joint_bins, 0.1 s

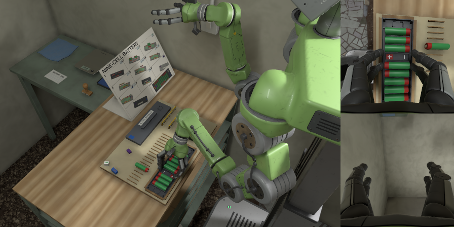R joints -4 -6 58 109 147 98 61, 612 -182 549, 98 0 -18, 0 100 0, 126, tips 18 -74 147, 18 74 147, -18 74 147, -18 -74 147. L joints -27 -26 43 84 103 136 -29, 392 160 49, 7 43 -90, 100 0 7, 58, tips 18 37 147, 18 -37 146, -18 -38 147, -18 38 147. Torso joints 814. Base. Camera 51 703 1120, 35 -57 -75, -85 -52 0

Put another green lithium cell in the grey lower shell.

128 128 128 128 128 128 128 255 128 128 128 128 128 128 128 128 128 128 128 128 129 130 129 124 127 131 123 121 128 131 129 128 126 128 128 126 128 128 130 128 128 128 128 128
